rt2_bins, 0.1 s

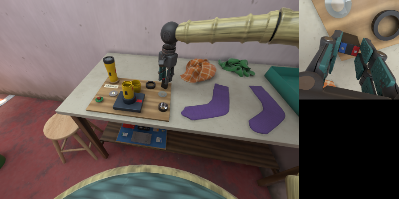R 700 0 81, 0 1 -100, 62 78 0, 34. Camera 130 11 486, 69 10 -72, 14 -99 0

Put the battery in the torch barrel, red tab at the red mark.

0 127 130 139 128 128 104 192
